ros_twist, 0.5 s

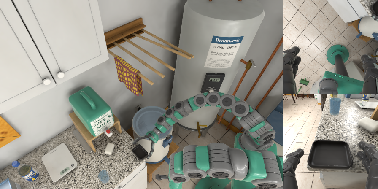R 755 127 897, 40 79 -47, 91 -41 9, 118, tips 0 -68 146, 12 67 147, -12 67 147. L 500 350 1156, 0 0 -100, 29 -96 0, 126, tips 0 75 145, 12 -74 147, -12 -74 147. Camera 519 619 2062, 27 -61 -74, -92 -38 -3

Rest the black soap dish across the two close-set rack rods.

right_twist: {linear: {x: 0.009, y: 0.017, z: -0.023}, angular: {x: 0.00, y: 0.00, z: 0.00}}
right_gripper: {position: 0.114}
right_thumb: {thumb_x: 0.000, thumb_y: 0.007, thumb_z: -0.001}
right_index: {index_x: 0.000, index_y: -0.002, index_z: -0.001}
right_middle: {middle_x: 0.000, middle_y: -0.004, middle_z: 0.001}
left_twist: {linear: {x: 0.000, y: 0.000, z: 0.000}, angular: {x: 0.00, y: 0.00, z: 0.00}}
left_gripper: {position: 0.126}
left_thumb: {thumb_x: 0.000, thumb_y: 0.000, thumb_z: 0.000}
left_index: {index_x: 0.000, index_y: 0.000, index_z: 0.000}
left_middle: {middle_x: 0.000, middle_y: 0.000, middle_z: 0.000}
